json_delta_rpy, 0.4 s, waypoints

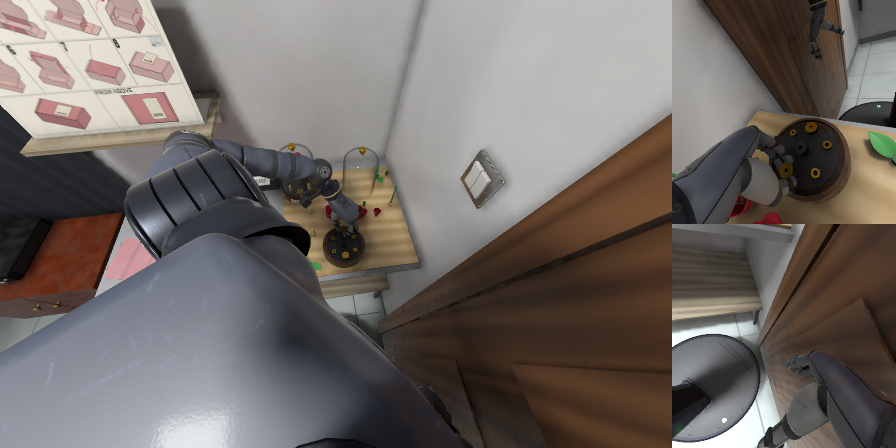R 153 -164 808, -43 0 -90, 89 15 -43, 96, tips 15 -12 123, 21 106 124, 4 106 125, -13 107 122, -28 104 102. L 339 318 862, -12 -4 -99, -34 94 0, 15, tips 15 -32 124, 24 -62 125, 6 -62 125, -10 -43 56, -22 -41 51. Base. Head 51 60. Camera 92 52 1537, 31 38 -87, 77 -63 0

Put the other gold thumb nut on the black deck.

{"right": {"position": {"x": -0.1, "y": -0.2, "z": -0.8}}, "left": {"position": {"x": 0.2, "y": -0.4, "z": -6.7}, "rotation": {"roll": 0.4, "pitch": -0.4, "yaw": 0.0}, "grip": 0.00, "thumb": {"thumb_x": 0.9, "thumb_y": -12.2, "thumb_z": -3.8}, "index": {"index_x": -1.2, "index_y": 6.2, "index_z": -1.9}, "middle": {"middle_x": -0.1, "middle_y": 5.8, "middle_z": -2.5}, "ring": {"ring_x": 0.6, "ring_y": 1.3, "ring_z": 0.2}, "little": {"little_x": 0.4, "little_y": 0.0, "little_z": -0.1}}, "base": {"forward": 0.3, "left": 0.1, "turn_left": 0.0}, "head": {"pan": -0.1, "tilt": 0.0}}
